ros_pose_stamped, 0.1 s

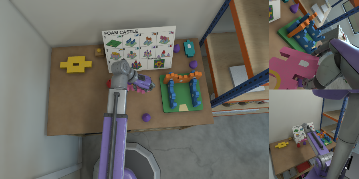R 459 -369 1023, -25 12 -96, -39 -92 -1, 61, tips 15 7 123, 24 83 123, 6 83 123, -8 29 64, -17 31 56. Base. Camera 216 -198 2004, 25 -12 -96, -44 -90 0
pose: {position: {x: 0.4594, y: -0.3687, z: 1.0233}, orientation: {x: -0.971, y: 0.196, z: 0.136, w: 0.033}}
gripper: {position: 0.0612}
thumb: {thumb_x: 0.0148, thumb_y: 0.0068, thumb_z: 0.1227}
index: {index_x: 0.0243, index_y: 0.0827, index_z: 0.1232}
middle: {middle_x: 0.0061, middle_y: 0.0833, middle_z: 0.1229}
ring: {ring_x: -0.0076, ring_y: 0.0287, ring_z: 0.0638}
little: {little_x: -0.0171, little_y: 0.0310, little_z: 0.0562}
base: {forward: 0.0000, left: 0.0000, turn_left: 0.000}

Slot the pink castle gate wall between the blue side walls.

pose: {position: {x: 0.4326, y: -0.4137, z: 1.0343}, orientation: {x: -0.962, y: 0.195, z: 0.188, w: 0.038}}
gripper: {position: 0.0463}
thumb: {thumb_x: 0.0158, thumb_y: 0.0207, thumb_z: 0.1215}
index: {index_x: 0.0236, index_y: 0.0724, index_z: 0.1230}
middle: {middle_x: 0.0066, middle_y: 0.0774, middle_z: 0.1226}
ring: {ring_x: -0.0078, ring_y: 0.0290, ring_z: 0.0628}
little: {little_x: -0.0166, little_y: 0.0310, little_z: 0.0569}
base: {forward: 0.0002, left: 0.0000, turn_left: 0.000}
